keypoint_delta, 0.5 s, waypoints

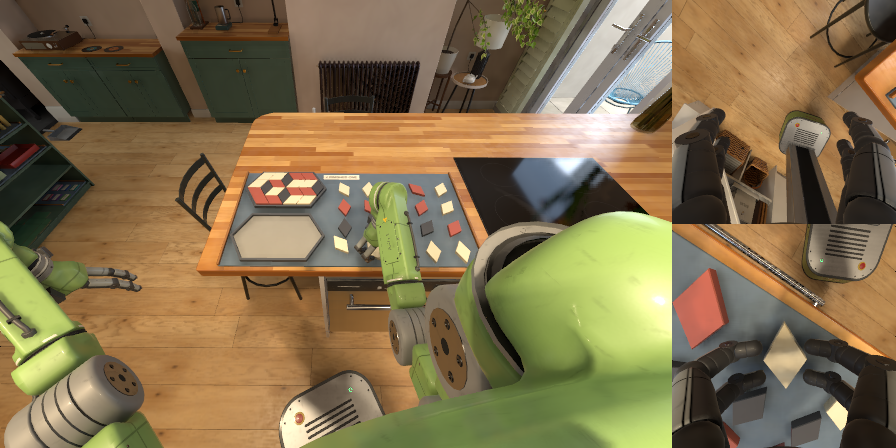R 130 693 416, 0 100 0, -84 0 -55, 41, tips 18 -29 131, 18 28 131, -18 28 131, -18 -28 131. L -544 557 198, 0 100 0, 75 0 67, 126, tips 18 74 147, 18 -74 147, -18 -74 147, -18 74 147. Base. Head -25 53. Camera 710, 0 80 61, 100 0 0

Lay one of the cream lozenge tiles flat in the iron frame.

R500504501487500492511500507t500506500i500491500m500491500r500509500 L500500500500500501500500501 B500500500
